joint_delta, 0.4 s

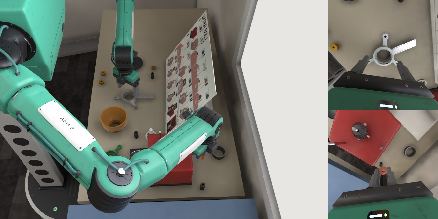R joints 71 44 -95 89 -104 72 -87, 607 -270 917, 0 -1 -100, 70 71 0, 22. L joints 52 40 -107 118 -138 71 -34, 326 145 803, -1 -1 -100, 81 -58 0, 86. Torso joints 783. Base. Camera 457 -802 1887, 2 61 -79, 100 -3 0

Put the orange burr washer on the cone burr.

R512545500682469546635491 L500500500500501500500500 B500500500
